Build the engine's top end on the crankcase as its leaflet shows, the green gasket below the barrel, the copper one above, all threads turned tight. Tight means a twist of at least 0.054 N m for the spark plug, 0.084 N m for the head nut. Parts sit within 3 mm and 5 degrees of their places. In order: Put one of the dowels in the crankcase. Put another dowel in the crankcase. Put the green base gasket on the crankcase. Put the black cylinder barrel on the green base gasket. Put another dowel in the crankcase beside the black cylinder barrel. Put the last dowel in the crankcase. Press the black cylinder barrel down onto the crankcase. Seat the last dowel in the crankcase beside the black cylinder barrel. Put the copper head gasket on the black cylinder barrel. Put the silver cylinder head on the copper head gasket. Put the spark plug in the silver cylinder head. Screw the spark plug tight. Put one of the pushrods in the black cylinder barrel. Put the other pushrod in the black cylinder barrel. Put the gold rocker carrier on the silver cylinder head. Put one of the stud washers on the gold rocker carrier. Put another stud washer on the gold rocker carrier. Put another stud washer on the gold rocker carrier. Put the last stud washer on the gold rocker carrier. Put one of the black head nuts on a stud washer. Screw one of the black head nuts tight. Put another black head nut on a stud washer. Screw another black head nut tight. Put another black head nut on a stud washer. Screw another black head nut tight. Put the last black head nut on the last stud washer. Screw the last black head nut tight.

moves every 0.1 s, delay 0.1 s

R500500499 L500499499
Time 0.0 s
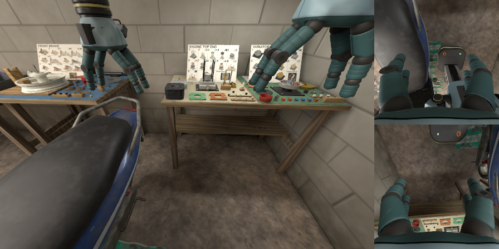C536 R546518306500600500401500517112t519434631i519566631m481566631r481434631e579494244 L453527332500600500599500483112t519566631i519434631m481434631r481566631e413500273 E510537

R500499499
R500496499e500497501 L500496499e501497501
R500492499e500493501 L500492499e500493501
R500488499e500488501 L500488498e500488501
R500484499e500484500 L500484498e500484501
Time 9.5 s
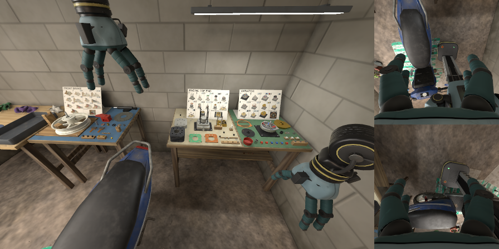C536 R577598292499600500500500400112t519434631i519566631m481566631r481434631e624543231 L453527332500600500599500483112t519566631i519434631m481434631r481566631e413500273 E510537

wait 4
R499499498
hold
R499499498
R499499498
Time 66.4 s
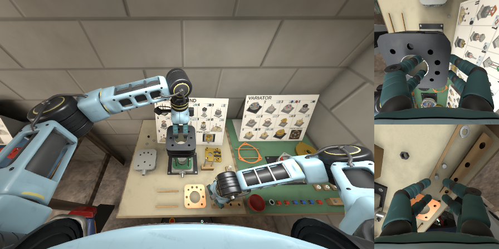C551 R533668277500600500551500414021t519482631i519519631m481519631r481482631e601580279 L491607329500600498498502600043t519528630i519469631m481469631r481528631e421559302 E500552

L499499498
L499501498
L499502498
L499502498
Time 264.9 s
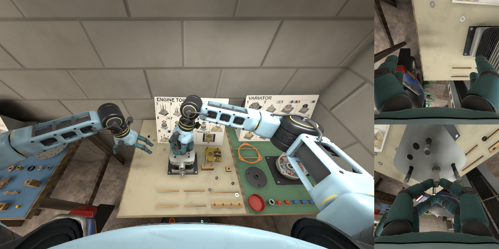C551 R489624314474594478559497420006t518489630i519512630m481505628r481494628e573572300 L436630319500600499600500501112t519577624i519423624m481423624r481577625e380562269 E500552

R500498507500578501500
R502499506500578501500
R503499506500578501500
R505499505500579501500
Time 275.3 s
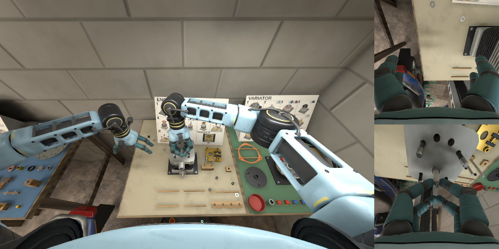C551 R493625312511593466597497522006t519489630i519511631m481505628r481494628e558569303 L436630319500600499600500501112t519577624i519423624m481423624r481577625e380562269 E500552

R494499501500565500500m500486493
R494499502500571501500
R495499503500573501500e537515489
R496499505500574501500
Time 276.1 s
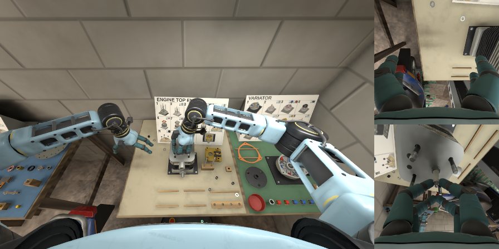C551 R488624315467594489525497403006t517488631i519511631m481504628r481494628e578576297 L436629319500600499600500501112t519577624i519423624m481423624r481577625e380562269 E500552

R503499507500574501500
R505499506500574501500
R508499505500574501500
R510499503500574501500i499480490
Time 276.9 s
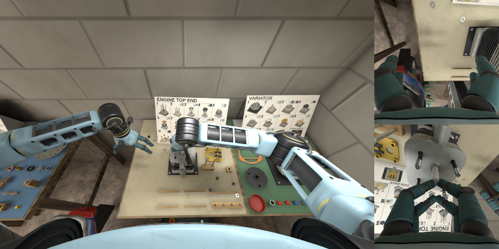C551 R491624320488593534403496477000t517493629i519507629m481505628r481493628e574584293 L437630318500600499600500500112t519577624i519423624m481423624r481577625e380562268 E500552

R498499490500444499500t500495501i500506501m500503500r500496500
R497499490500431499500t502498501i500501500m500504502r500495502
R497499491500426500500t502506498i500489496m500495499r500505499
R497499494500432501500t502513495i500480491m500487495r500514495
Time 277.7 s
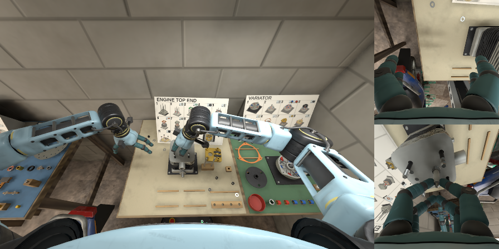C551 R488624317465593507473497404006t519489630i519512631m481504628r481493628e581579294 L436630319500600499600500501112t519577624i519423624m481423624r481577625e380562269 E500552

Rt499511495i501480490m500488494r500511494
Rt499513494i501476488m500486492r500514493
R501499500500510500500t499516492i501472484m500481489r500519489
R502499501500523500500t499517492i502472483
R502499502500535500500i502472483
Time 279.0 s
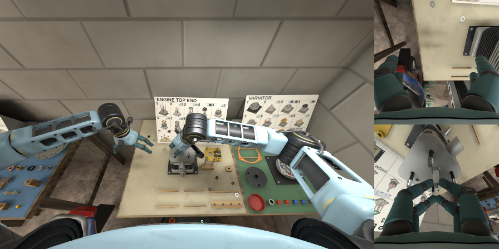C551 R489624319472593523431497428006t518488631i519511631m481504628r481493628e579582294 L436629319500600499600500501112t519577624i519423624m481423624r481577625e380562269 E500552

Rt500518492i503473485m500481489r500519490
Rt500518491i503473484r500519489
Ri503473484
Rt501512495i502482491m500487493r500513493
Rt501503499i501496499m500497499r500503499
Rt500498500i500502500m500502500r500498500
Rt500496500i500504500m500504500r500496500
Rt500495500i500505500m500508500r500495500
Rt501495500i500505500m500509501r500493501
Rt501497500m500509502r500493502
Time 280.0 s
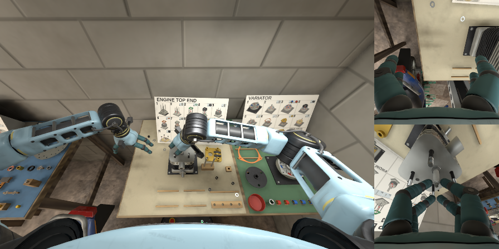C551 R489624319472593523431497428015t517484631i519515631m481509629r481489629e579582293 L436630319500600499600500501112t519577624i519423624m481423624r481577625e380562269 E500552

Ri500502500
R501497499m500504501r500496501
R501489499
R501480499500499500500t500501500r500499501
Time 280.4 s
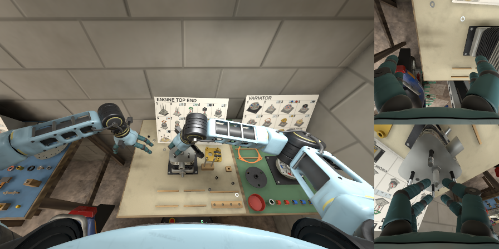C551 R489624319472593523431497428020t518482631i519518631m481517631r481483630e579582294 L436629319500600499600500501112t519577624i519423624m481423624r481577625e380562269 E500552

R502472498500498500500
R504471498500493499500
R508481498499483498500
R512493497499473496500
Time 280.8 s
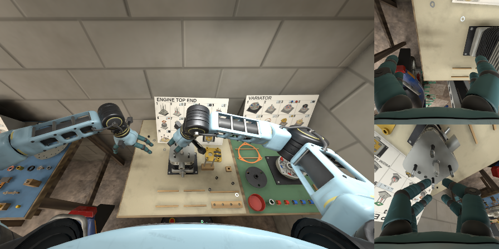C551 R490616319472593522434498425019t518483631i519518631m481517631r481483631e579579295 L436630319500600499600500501112t519577624i519423624m481423624r481577625e380562269 E500552

R516502496499466495500
R517505496499463495500
R518506495499462495500
R518506496499461495500
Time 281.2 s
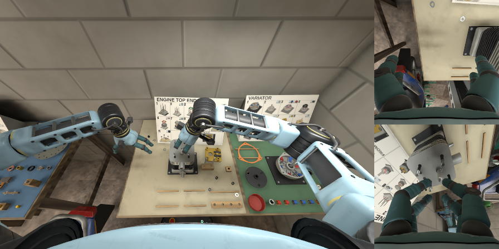C551 R494616318471595510467499406019t518483631i519518631m481518631r481483631e583576295 L436629319500600499600500501112t519577624i519423624m481423624r481577625e380562269 E500552

R518507495499461495500
R520507495499461495500
R523506493500460495500
R526506492501460495500
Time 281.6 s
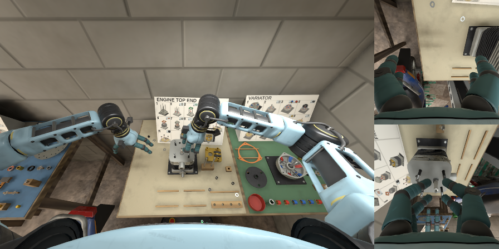C551 R500618316475597496510499401019t518483631i519518631m481518631r481483631e586575294 L436629319500600499600500501112t519577624i519423624m481423624r481577625e380562269 E500552

R529506490502460495500
R530507490502461495500
R528506491503461496500
R525507492503461496500
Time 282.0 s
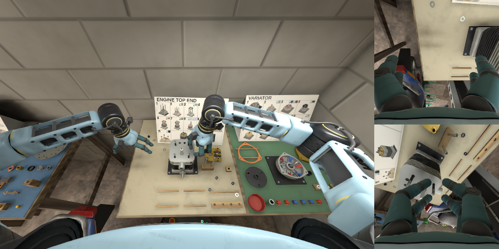C551 R510621313484598489553499415019t518483631i519518631m481518631r481483631e590573293 L436629319500600499600500501112t519577624i519423624m481423624r481577625e380562269 E500552

R521507493504460496500
R518506494504460497500
R515506495504460498500
R514506495505461498500
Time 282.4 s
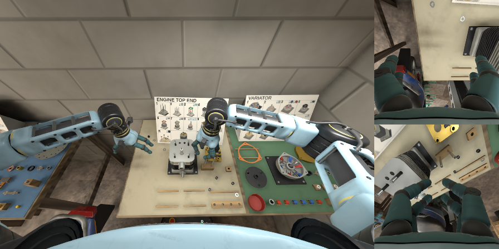C551 R516623311493599488585500447019t518483631i519518631m481518631r481483631e592571292 L436629319500600499600500501112t519577624i519423624m481423624r481577625e380562269 E500552

R512507496505461499500
R510507496505461500500e505494499
R509506497505461500500
R509506497505461500500
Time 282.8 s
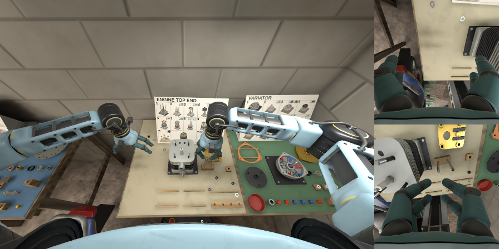C551 R520625310498600492599501489019t518483631i519518631m481518631r481483631e594570291 L436629319500600499600500501112t519577624i519423624m481423624r481577625e380562269 E500552

R509506496505461501500
R508508496505462501500
R507513497505466501500
R506518498504473500500
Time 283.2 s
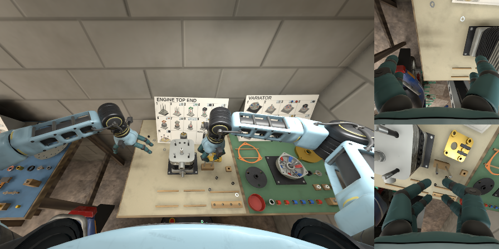C551 R523628309500600497594501533019t518483631i519518631m481518631r481483631e596568290 L436629319500600499600500501112t519577624i519423624m481423624r481577625e380562269 E500552

R504522498502483500500
R503522498
R501516498
hold
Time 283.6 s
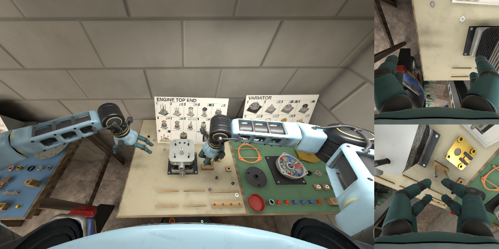C551 R524635309501600499586500551019t518483631i519518631m481517631r481483631e597570289 L436629319500600499600500501112t519577624i519423624m481423624r481577625e380562269 E500552

hold
hold
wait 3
R501506499
R501513498
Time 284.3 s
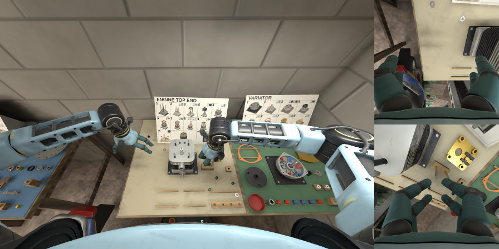C551 R524636309500600500586500551019t518483631i519518631m481517631r481483631e597571289 L436629319500600499600500501112t519577624i519423624m481423624r481577625e380562269 E500552

R501517498
R501517498
R500512498
hold
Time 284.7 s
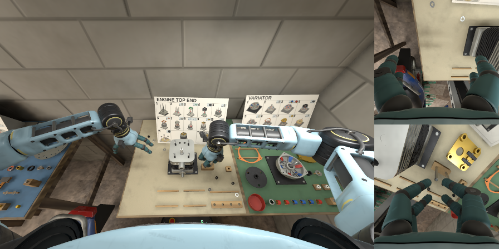C551 R524641309501600499586500551019t518483631i519518631m481517631r481483631e597573288 L436629319500600499600500501112t519577624i519423624m481423624r481577625e380562269 E500552

hold
Rt500505500i500495500m500496500r500506500
R501500499
Ri500495500r500506500
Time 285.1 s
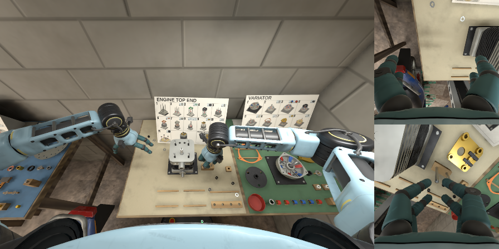C551 R524642309500600500586500551018t518484631i519518631m481517631r481483631e596573288 L436629319500600499600500501112t519577624i519423624m481423624r481577625e380562269 E500552

Rt500505500i500495500m500496500r500506500
Rt500505500i500495500m500496500r500506500
Ri500495500m500496500r500506500
Rt500501500i500499500m500496501r500505500
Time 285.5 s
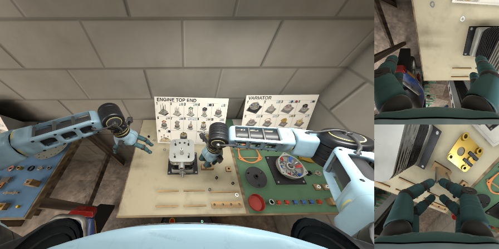C551 R524642309500600500586500551006t518490631i519512631m481512631r481491631e596573288 L436629319500600499600500501112t519577624i519423624m481423624r481577625e380562269 E500552

Rt500499500m500496501
Rm500496500
Rt500502499i500497499m500498499r500502499
Rt500506498i500492497m500494497r500507497
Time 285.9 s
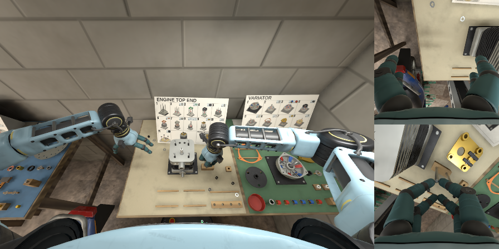C551 R524642309500600500586500551004t518490631i519511631m481508631r481495632e596573288 L436629319500600499600500501112t519577624i519423624m481423624r481577625e380562269 E500552

Rt500505498i500493497m500495497
hold
Rm500496498
Ri500494498
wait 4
R500499499
hold
hold
R500489499i500493497m500495498
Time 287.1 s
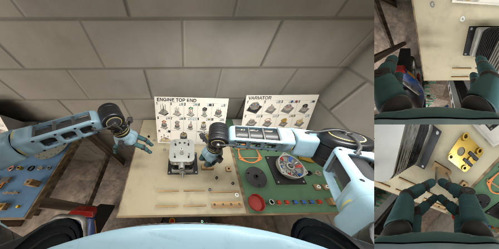C551 R524642309500600500586500551003t518491631i519510631m481508631r481496631e596573288 L436629319500600499600500501112t519577624i519423624m481423624r481577625e380562269 E500552

R500479499
R500469499
R500464499m500494498r500506497
R500459500500499500500t500504499i500492497r500507497
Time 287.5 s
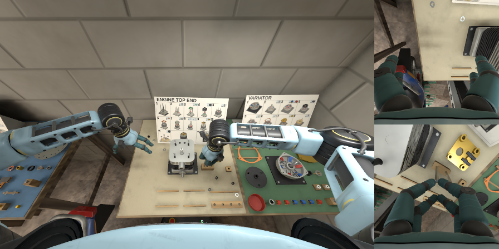C551 R524637309500600500586500551003t518491631i519510631m481508631r481496631e597571289 L436629319500600499600500501112t519577624i519423624m481423624r481577625e380562269 E500552

R498453501500498500500t500505498m500493497r500507496
R494444504500495500500i500491496m500492496r500508496
R491435506500492500500
R488429508499489500500m500492497
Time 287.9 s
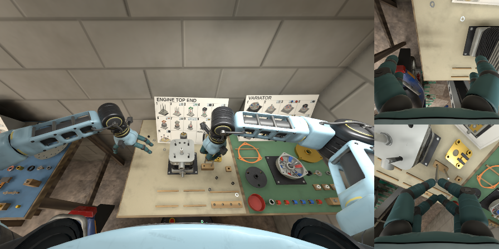C551 R523622310500600500585500553003t518491631i519510631m481508631r481496631e597566290 L436629319500600499600500501112t519577624i519423624m481423624r481577625e380562269 E500552

R486426509499488500500
R485425510499488500500e478464517
R482427512500486500500e476455516 Le501499502
R472438519500482500500e466452517
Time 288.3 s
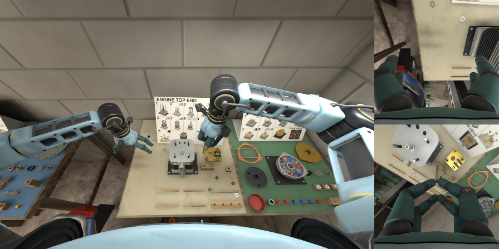C551 R519599313500600500578500563002t518491631i519510631m481508631r481496631e593556295 L436629319500600499600500501112t519577624i519423624m481423624r481577625e380562269 E500552

R461453527500478500500e456455517
R453477534500476500500
R452501536501476500500
R464526526501483500500
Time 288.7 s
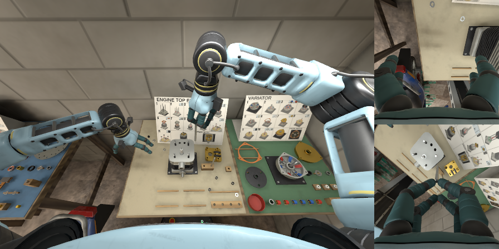C551 R508582321500600499562501579002t518491631i519510631m481508631r481496631e580542301 L436629319500600499600500501112t519577624i519423624m481423624r481577625e380562270 E500552

R481542514501490501500
R494544504
R501537500
R502523499
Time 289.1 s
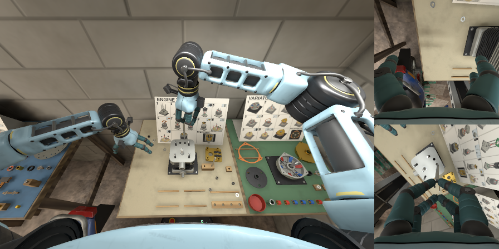C551 R499592328501600499549501587002t518491631i519510631m481508631r481496631e571545303 L437629319500600499600500500112t519577624i519423624m481423624r481577625e380562269 E500552

hold
R500504499501500500500
hold
hold
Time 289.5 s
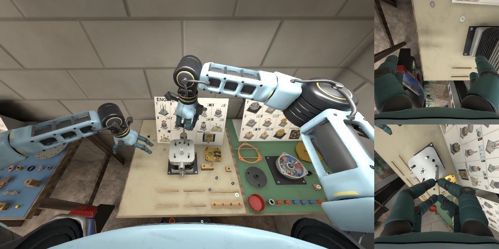C551 R499598328500600500549500587002t518491631i519510631m481508631r481496631e571548304 L436629319500600499600500501112t519577624i519423624m481423624r481577625e380562269 E500552

hold
hold
hold
R502499499499500502500
